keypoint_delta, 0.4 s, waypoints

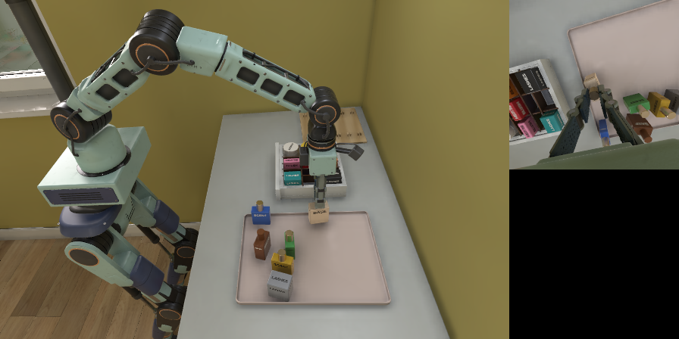R 109 661 632, 0 100 0, -4 0 -100, 19. Base. Camera 1589, -6 65 76, 100 10 0

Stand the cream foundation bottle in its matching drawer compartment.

R502422549497500496498500506 B501500500
